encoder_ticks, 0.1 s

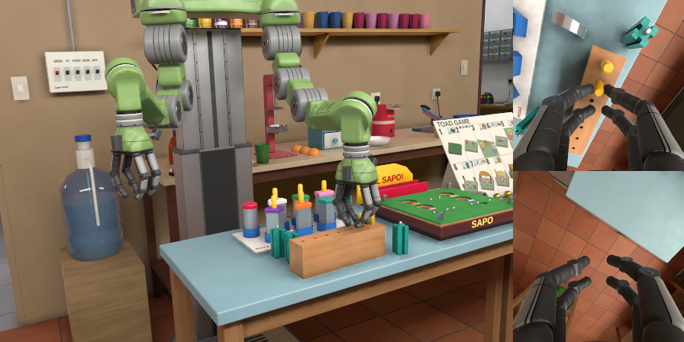R joints 30 -23 88 49 117 151 55, 427 -394 999, 0 0 -100, 84 54 0, 23, tips 18 -19 146, 18 20 147, -18 19 147, -18 -20 147. L joints -13 37 20 39 140 118 -6, 639 69 901, 0 0 -100, 94 35 1, 12, tips 18 14 147, 18 -14 147, -18 -12 147, -18 13 147. Torso joints 767. Base. Camera 1460 -588 1236, -88 43 -20, 45 89 -5
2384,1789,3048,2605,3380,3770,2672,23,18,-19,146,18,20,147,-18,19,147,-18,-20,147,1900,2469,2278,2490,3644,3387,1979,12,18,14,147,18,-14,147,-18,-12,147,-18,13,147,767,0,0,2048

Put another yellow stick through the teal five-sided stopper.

2384,1789,3048,2605,3380,3770,2672,24,18,-19,146,18,20,147,-18,20,147,-18,-20,147,1899,2468,2278,2491,3644,3387,1980,0,18,8,144,18,-4,142,-18,-3,143,-18,4,143,767,0,0,2048
